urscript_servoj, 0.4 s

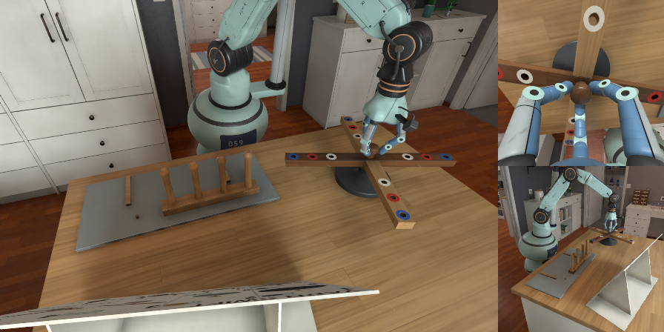R joints -27 24 91 -5 56 159, 454 236 112, 0 0 -100, -63 -78 0, 29, tips 0 -22 146, 19 11 146, -21 10 146. Torso joints 235. Base. Camera 896 -249 515, -74 25 -63, 32 95 0
servoj([-0.4736, 0.4159, 1.5967, -0.0891, 0.9781, 2.7699])
rq_move(203)
set_thumb([0.000, -0.022, 0.146])
set_index([0.019, 0.011, 0.146])
set_middle([-0.021, 0.010, 0.146])
set_torso([0.235])
set_base([0.000, 0.000, 0.0000])

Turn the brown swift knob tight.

servoj([-0.4767, 0.4137, 1.5997, -0.0975, 0.9753, 2.4623])
rq_move(172)
set_thumb([0.000, -0.030, 0.146])
set_index([0.027, 0.016, 0.146])
set_middle([-0.027, 0.015, 0.146])
